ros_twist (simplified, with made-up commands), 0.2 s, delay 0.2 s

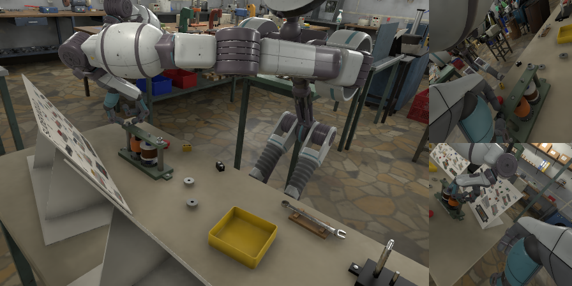R 574 -531 204, 0 0 -100, 94 35 0, 51, tips 21 22 153, 30 93 155, 6 94 154. L 688 -231 111, 0 0 -100, 86 -51 0, 9, tips 24 -37 134, 26 -79 135, 9 -55 92. Base. Camera 1152 532 514, -67 -57 -47, -67 74 7

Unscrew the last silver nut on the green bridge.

right_twist: {linear: {x: 0.000, y: 0.000, z: 0.000}, angular: {x: 0.00, y: 0.00, z: 0.00}}
right_gripper: {position: 0.051}
right_thumb: {thumb_x: 0.000, thumb_y: 0.000, thumb_z: 0.000}
right_index: {index_x: 0.000, index_y: 0.000, index_z: 0.000}
right_middle: {middle_x: 0.000, middle_y: 0.000, middle_z: 0.000}
left_twist: {linear: {x: 0.000, y: 0.000, z: 0.000}, angular: {x: 0.00, y: 0.00, z: 0.00}}
left_gripper: {position: 0.000}
left_thumb: {thumb_x: 0.000, thumb_y: -0.009, thumb_z: -0.005}
left_index: {index_x: -0.001, index_y: 0.021, index_z: 0.000}
left_middle: {middle_x: 0.000, middle_y: 0.000, middle_z: 0.000}
cmd_vel: {linear: {x: 0.000, y: 0.000}, angular: {z: 0.00}}
